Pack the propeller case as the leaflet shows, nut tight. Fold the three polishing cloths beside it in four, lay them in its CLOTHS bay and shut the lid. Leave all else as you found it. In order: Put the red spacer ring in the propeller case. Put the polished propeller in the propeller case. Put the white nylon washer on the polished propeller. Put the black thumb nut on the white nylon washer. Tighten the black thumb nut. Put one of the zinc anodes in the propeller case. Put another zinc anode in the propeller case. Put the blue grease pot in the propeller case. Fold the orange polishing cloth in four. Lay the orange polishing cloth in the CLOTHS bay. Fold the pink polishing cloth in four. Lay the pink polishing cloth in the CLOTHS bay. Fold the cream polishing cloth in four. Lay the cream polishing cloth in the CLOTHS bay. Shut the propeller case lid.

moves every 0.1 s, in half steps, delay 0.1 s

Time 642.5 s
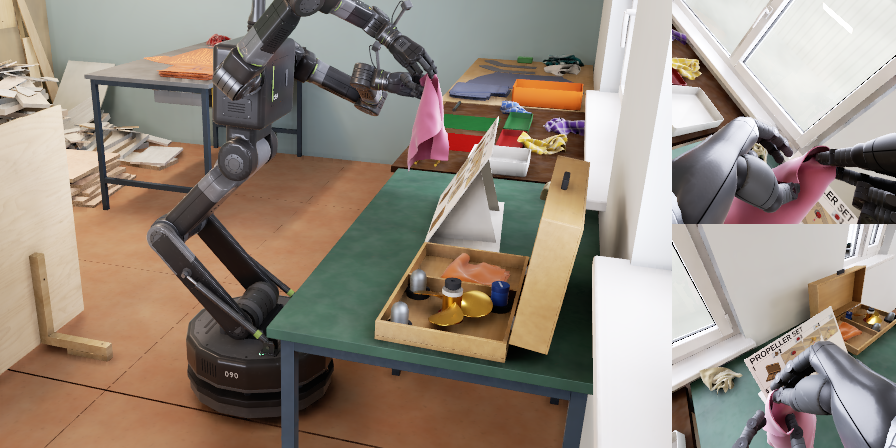C521 R571597805563574522533500405000t515543625i524552626m506552626r490543556l478542551e478539767 L572609812556514418417500444029t515475624i524431625m506431625r490460566l479461559e533638905

hold
hold
L500498504
L499496509
L502496516499500498500
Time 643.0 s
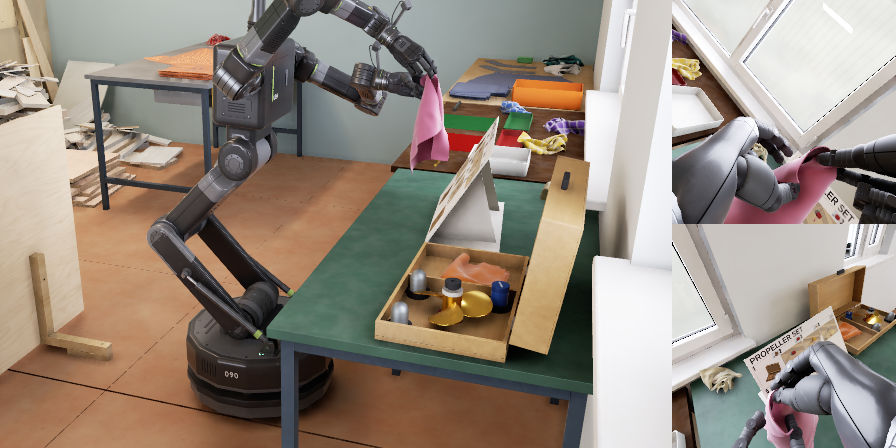C521 R571597805563574522533500405000t515543625i525552626m506552626r490543556l478542551e478539767 L572609812556514418417500444029t515475624i524431625m506431625r490460566l479461559e533638905

L502496521
L504494522
L504492520
L505490517e500490522
L504492516e502490521
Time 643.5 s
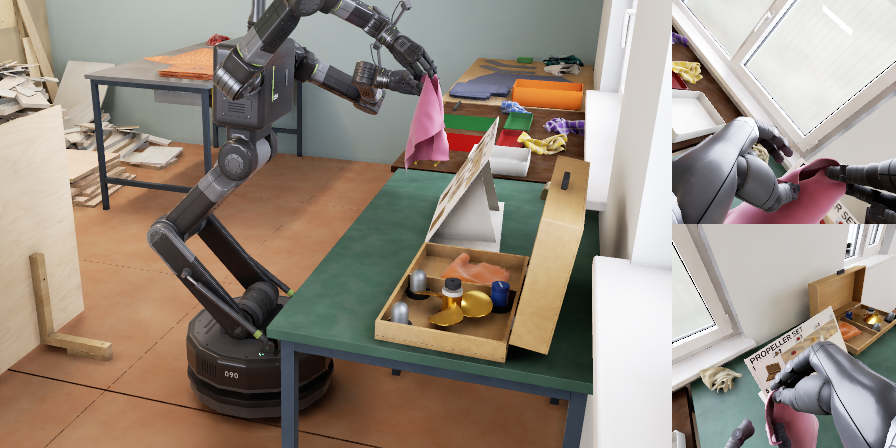C521 R571597806563574522533500405000t515543625i524552626m506552626r490543556l478542551e478539767 L573609817556514418417501444029t515475624i524431625m506431625r490460566l479461559e532638910

L503492512
L501496508
L500494504
hold
hold
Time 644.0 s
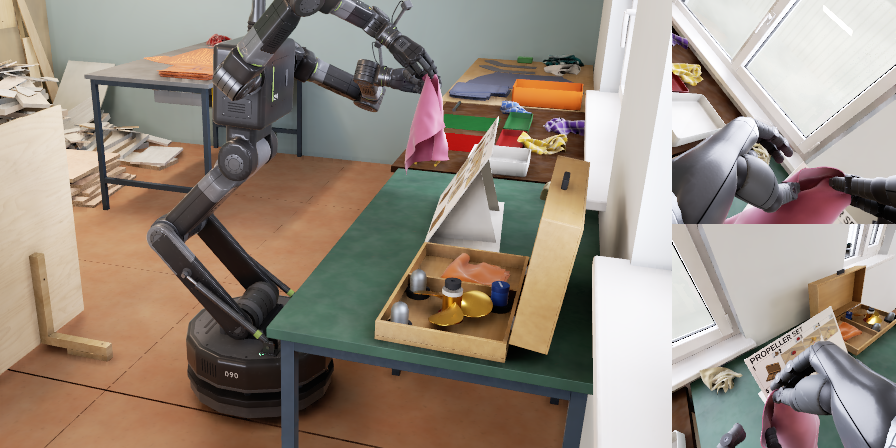C521 R571597806563574522533500405000t515543625i524552626m506552626r490543556l478542551e478539767 L574608820556514418417501444029t515475624i524431625m506431625r490460566l479461559e532636913

hold
hold
hold
hold
hold
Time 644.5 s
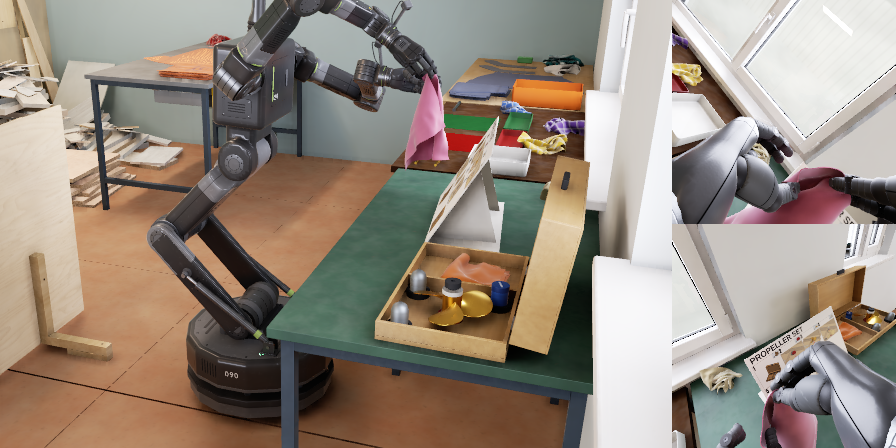C521 R571597805563574522533500405000t515543625i524552626m506552626r490543556l478542551e478539767 L574607820556514418417501444029t515475624i524431625m506431625r490460566l479461559e532636914

hold
hold
hold
hold
hold
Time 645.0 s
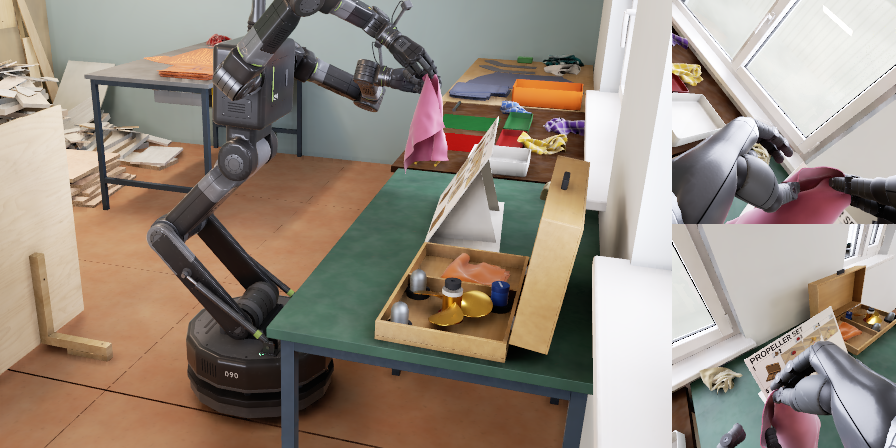C521 R571597805563574522533500405000t515543625i524552626m506552626r490543556l478542551e478539767 L574607820556514418417501444029t515475624i524431625m506431625r490460566l479461559e532636913

hold
hold
hold
hold
hold
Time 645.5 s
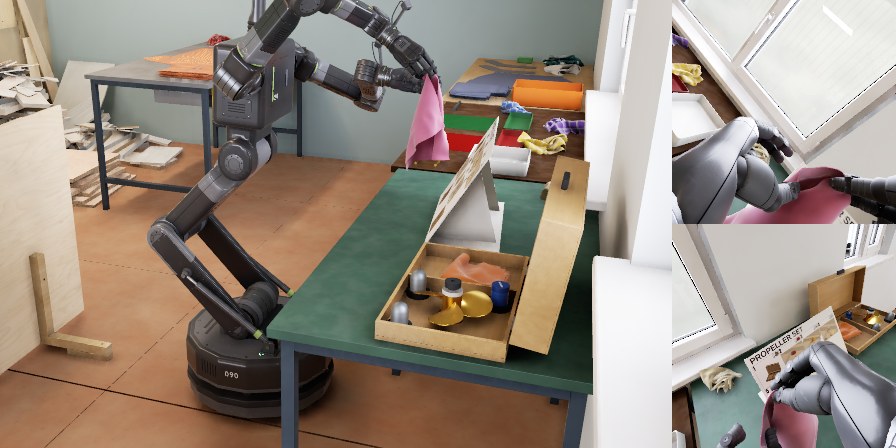C521 R571597805563574522533500405000t515543625i525552626m506552626r490543556l478542551e478539767 L574607820556514418417501444029t515475624i524431625m506431625r490460566l479461559e532636913

hold
hold
hold
hold
hold
